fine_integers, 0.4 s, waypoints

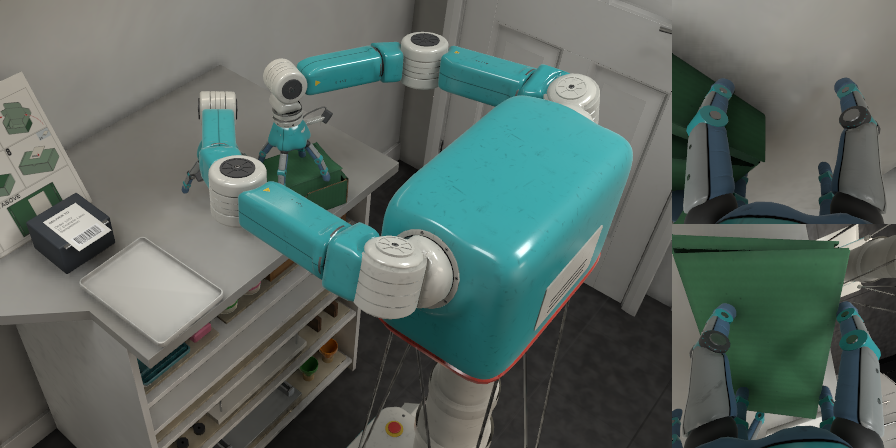R 483 0 95, -10 2 -99, -42 91 6, 126, tips 0 -71 124, 73 0 123, 0 72 123, -74 0 123. L 623 82 47, 18 -7 -98, 36 93 -1, 126, tips 0 73 123, 72 0 123, 0 -75 122, -73 0 123. Base. Camera -356 917 1164, 44 -56 -70, -77 -64 3
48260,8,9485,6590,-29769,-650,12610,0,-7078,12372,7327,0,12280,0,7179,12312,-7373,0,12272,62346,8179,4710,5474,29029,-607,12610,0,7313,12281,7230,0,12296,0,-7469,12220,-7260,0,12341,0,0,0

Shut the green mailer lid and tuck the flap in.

47992,62,8952,6453,-29480,-1022,11740,0,-6040,12702,7313,0,12329,0,7221,12343,-5706,0,12753,62426,8193,4699,5491,29017,-600,12610,0,7363,12359,7321,0,12333,0,-7291,12287,-7250,0,12348,2,0,-2
